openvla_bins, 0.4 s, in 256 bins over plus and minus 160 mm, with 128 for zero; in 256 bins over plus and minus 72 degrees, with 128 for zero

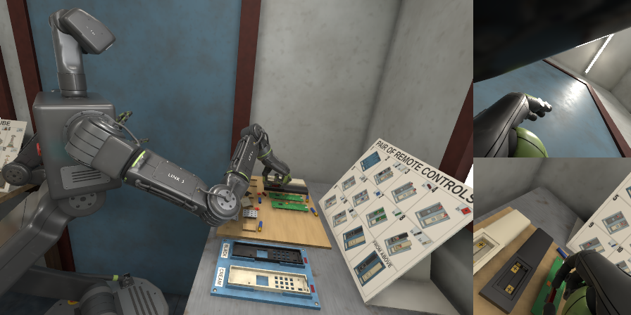R 143 109 898, -8 93 36, 100 8 1, 11, tips 17 28 106, 18 65 108, 6 44 66, -10 41 59, -21 41 54. L -385 -117 945, 85 -50 13, 43 83 36, 96, tips 15 12 123, 21 -106 124, 4 -106 125, -13 -107 122, -28 -104 102. Base. Camera 435, 8 -94 -33

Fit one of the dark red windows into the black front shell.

134 142 42 132 80 112 0 128 128 128 128 128 128 128 128 128 128 128 128 128 128 128 128 128 127 128 128 128 255 128 128 128 128 128 128 128 128 128 128 128 128 128 128 128 128 128 128
